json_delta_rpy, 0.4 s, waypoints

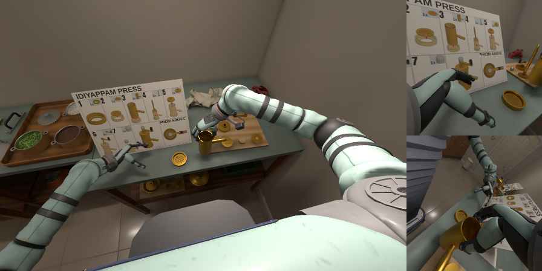R 409 -101 148, -1 0 -100, 2 100 0, 49, tips 13 8 104, 20 70 105, 5 70 105. L 417 156 77, -8 -76 -64, -99 11 0, 81, tips 13 9 103, 20 -88 104, 6 -89 105. Base. Head -13 54. Camera 78 -16 662, 55 -13 -83, -22 -98 1

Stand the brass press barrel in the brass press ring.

{"right": {"position": {"x": -2.3, "y": 56.3, "z": -0.4}, "rotation": {"roll": 0.3, "pitch": -0.1, "yaw": 35.6}, "grip": 0.43, "thumb": {"thumb_x": 1.3, "thumb_y": 20.2, "thumb_z": -3.0}, "index": {"index_x": -0.8, "index_y": -10.8, "index_z": -1.0}, "middle": {"middle_x": 0.0, "middle_y": -10.2, "middle_z": -1.9}}, "left": {"position": {"x": -0.1, "y": 0.0, "z": 0.0}, "thumb": {"thumb_x": -0.1, "thumb_y": 0.0, "thumb_z": 0.0}, "middle": {"middle_x": 0.0, "middle_y": 0.2, "middle_z": 0.0}}}
